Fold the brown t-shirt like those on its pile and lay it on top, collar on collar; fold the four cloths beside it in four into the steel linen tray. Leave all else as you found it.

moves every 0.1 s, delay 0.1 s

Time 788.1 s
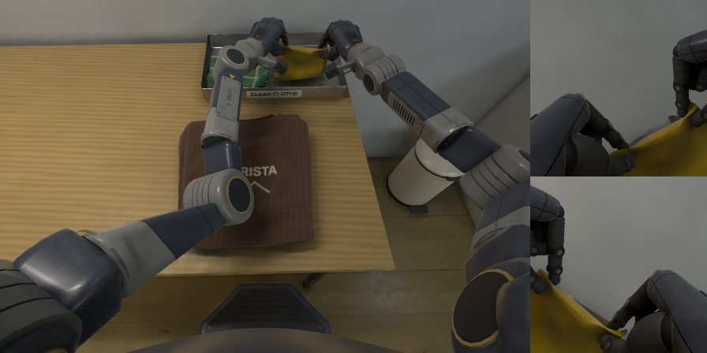C560 R535612417471573562484432572001t518530624i517549625m506545563r489543556l478542551e589589296 L508611417543573553475566429000t518464625i516446626m507455563r489457556l478458551e475600295 E500560

R498500498499500500500 L499500498
hold
hold
hold
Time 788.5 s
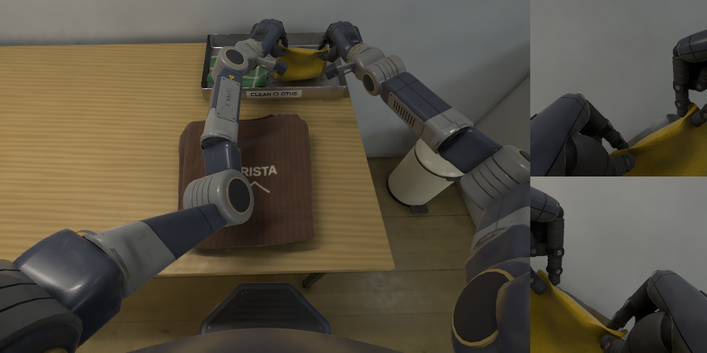C560 R535612417471574561484433573002t518530624i517549625m506545563r489543556l478542551e589589296 L508612417543573553476566429000t518464625i516446626m507455563r489457556l478458551e475600295 E500560

hold
hold
L499500499
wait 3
R499500498
Re498496502 L500500498e498496502
Re498492502 Le497492502
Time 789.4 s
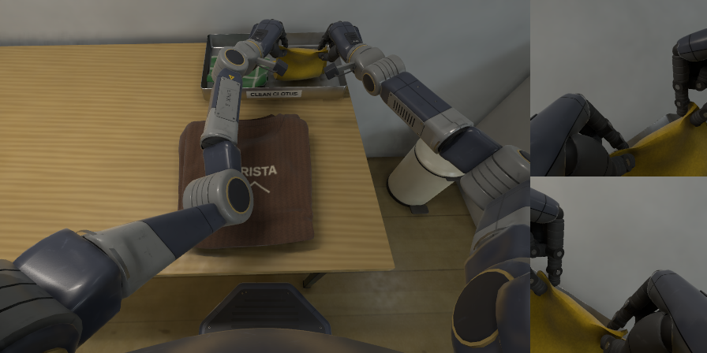C560 R535613416471573561484433573002t518530624i517549625m506545563r489543556l478542551e589589296 L508612417543573553476566429000t518464625i516446626m507455563r489457556l478458551e475600295 E500560

Re497488502 Le496489502
Re496486502 Le495486502
Re495484503 Le495484502
Re495483503 L498499499e495483503
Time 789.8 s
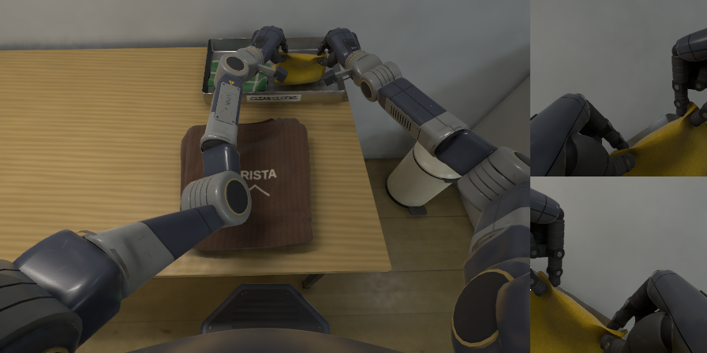C560 R535619416471573561484433573002t518530624i517549625m506545563r489543556l478542551e588589296 L508618416543573553475566429000t518464625i516446626m507455563r489457556l478458551e473601295 E500560

Re495483503 Le495483503
Re495484504 Le495483503
Re495486504 Le496485503
R499498498 L499498498
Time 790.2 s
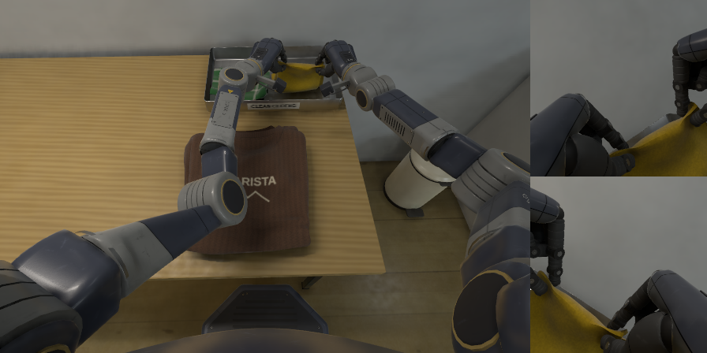C560 R535626416471573561484433573002t518530624i517549625m506545563r489543556l478542551e586591297 L508626417543573553475566429000t518464625i516446626m507455563r489457556l478458551e472602295 E500560

R499498498e498494503 Le498494503
Re498496503
L499498499
hold
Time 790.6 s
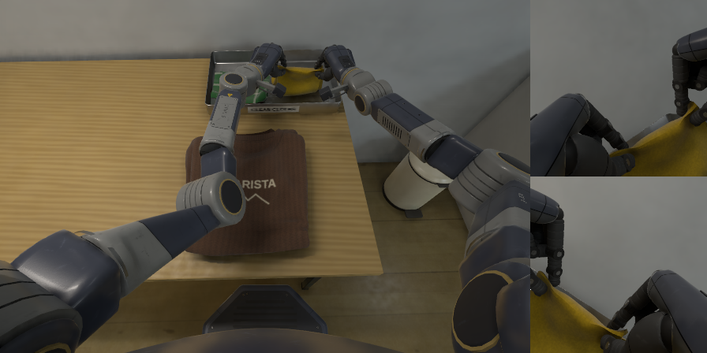C560 R535628416471574561484433573002t518530624i517549625m506545563r489543556l478542551e586592297 L508628417543573553475566429000t518464625i516446626m507455563r489457556l478458551e471602295 E500560

hold
hold
R499501497499500500500 L499500497499500500500
R499503495497500500500 L499502494497501500500
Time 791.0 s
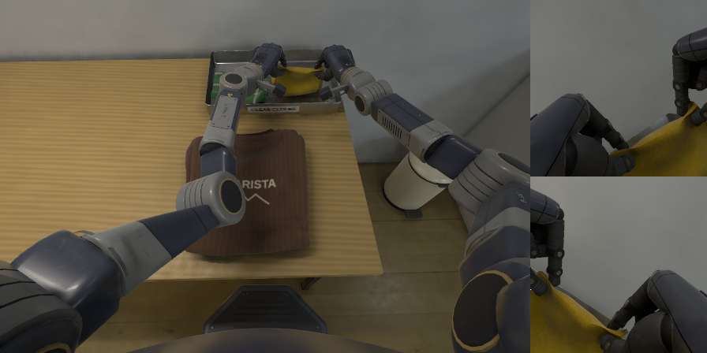C560 R535628416470574561484434573002t518530624i517549625m506545563r489543556l478542551e586591297 L508628416543573553476566429000t518464625i516446626m507455563r489457556l478458551e471602295 E500560

R499505492495500500500 L499505492495501499500
R499507490494500500500 L499507490494500499500
R498509489493500500500 L499510489493500500500
R498510488492500500500 L499511488492501500500
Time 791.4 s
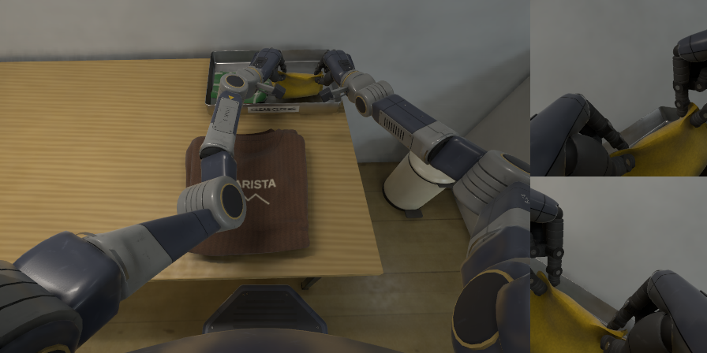C560 R535632413470579554484440578002t518530624i517549625m506545563r489543556l478542551e588591296 L508631413544577546476559423000t517464625i517446626m507455563r489457556l478458551e472604293 E500560

R499511488491500499500 L499511488490501499500
R498511489490499499500 L499511489489500499500
R498510490489500500500 L499510490489500500500
R499509491490500500500 L499509492490500500500
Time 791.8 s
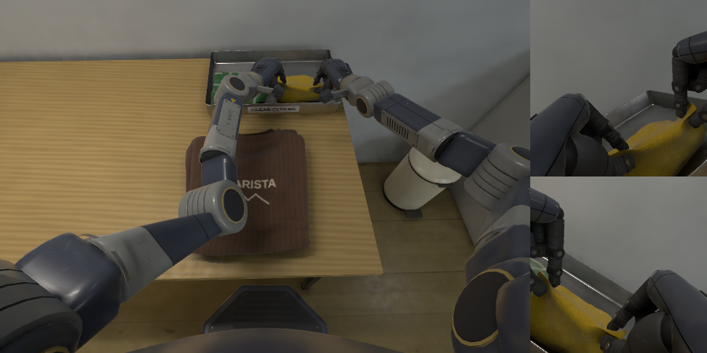C560 R535638408470586542484452586002t518530624i518548625m506545563r489543556l478542551e590585298 L508637408545583533475547415000t517465625i517446626m507455563r489457556l478458551e472605292 E500560

R498507492492500500500e500470514 L499506494492500500500e496499504
R499503494494500500500e498475512 L498505495495500501500e494501503
R498501495e497487508 L498503496497500501500
Re498494504 Lt500480492
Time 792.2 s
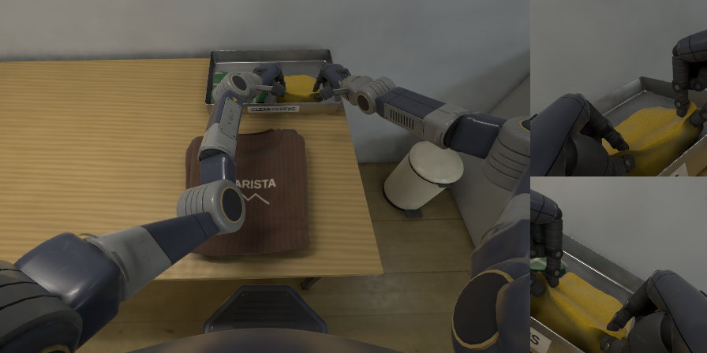C560 R535640406470589534484460590002t518529624i518548625m506545563r489543556l478542551e590576302 L508640406544586526475539411000t517465625i517447626m507455563r489457556l478458551e471605293 E500560

R499499497500500499500
Re498499502
R498499498
hold
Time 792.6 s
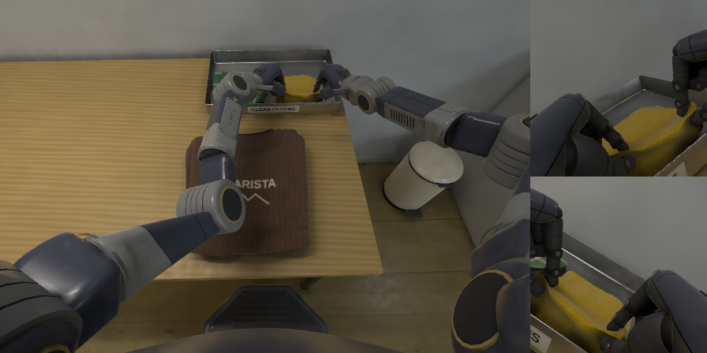C560 R535640406470589534483460590002t518529624i518548625m506545563r489543556l478542551e590576302 L508640406544586526475539411000t517465625i517447626m507455563r489457556l478458551e471605293 E500560

hold
Ri503483492 L499498499500500499500t500480493
R499498497t499510497i501493496m500500503r500499502l500499501 Lt499488496i501510496m500501503r500501502l500501501
R498497497499500500500t498497499i499514501m500499506r501497506l501499503 L499498498t498505499i499491500m500501506r500502505l501502505
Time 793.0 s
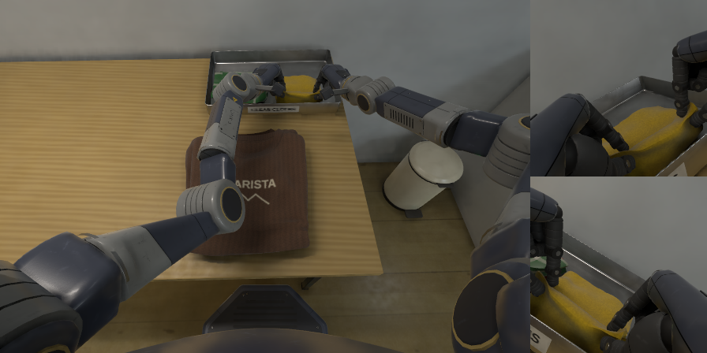C560 R535640406470589534483460590002t517529624i517548625m506545563r490543556l478542551e590576302 L508640406545586526476539411000t517466625i516447626m507455563r490457556l478458551e471605293 E500560

R498497498t498488500i498525502m500497509r500498507l501497506 L499498498499501500500t498517499i499478499m500502508r501504507
R498497498t498486500i499526500m500499505r500499505l501498507 L499498499t498519499i499477499m500500506r500502507
Rt499489501i499520499 L499497499i499481499l500500502
R498497497t499496500i499508499m500500502r500500502 Lt500506500i500493500m500500504r500499503l500500502
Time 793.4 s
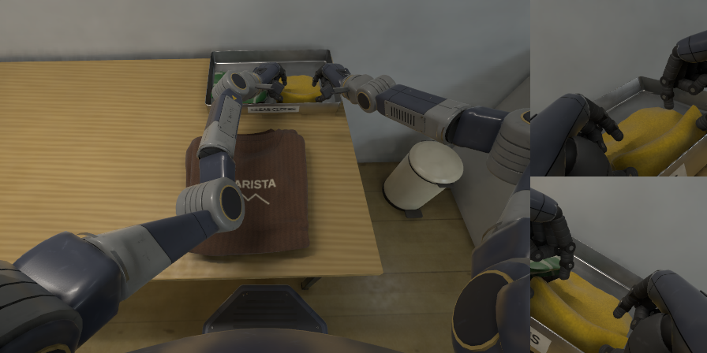C560 R535640406470590533483461591026t515518624i516575625m506543571r490541563l479539558e590574303 L508639406545586524475538411028t515483624i515424625m507456571r490460564l478460556e471604293 E500560

R499497497499500500500m500500504r500500502e498493503 L499498498499500499500t500501500i500499500r500500502
Rt500499500r500500502l500500501e497491505 Ll500500502
R498498498r500500502 L499497499r500500501
hold
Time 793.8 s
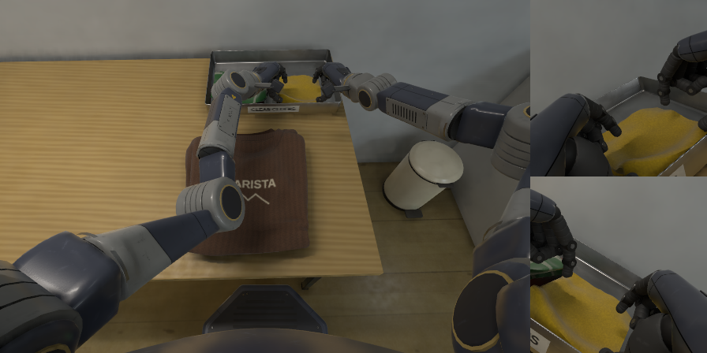C560 R535639406470590532483462591028t515517624i515578625m506543574r490541565l478539560e590571303 L508638406545586524475538411030t515484624i515422625m507457574r490460566l478460558e471604294 E500560

R498497497499500500500 L499498499499500500500l501501501
Rt500499501 L499498499
L499497498
R498498498e498504501
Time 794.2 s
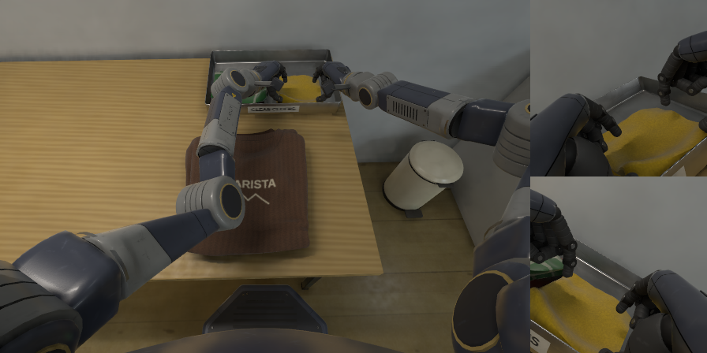C560 R535639406470590531484463591029t515517625i515578625m506543574r490541566l478539560e590570304 L508638406545586523475537410030t515484624i515422625m507457574r490460566l479461559e471604294 E500560

Re499506499 L499498499499500499500
R499498497
hold
hold
